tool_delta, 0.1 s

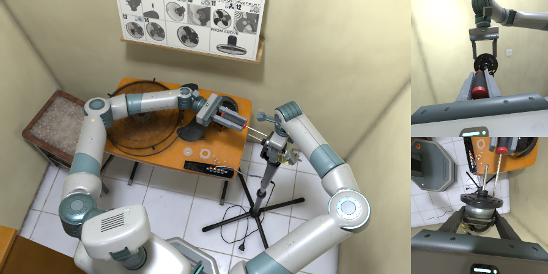R 231 1275 563, 2 100 -1, 52 0 85, 81. L 102 1276 671, 87 -3 -50, -50 -7 -86, 30. Base. Camera 2259, -3 90 44, 100 3 0

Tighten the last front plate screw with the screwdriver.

R501500500500500499490 L499500502501499573490 B500500500
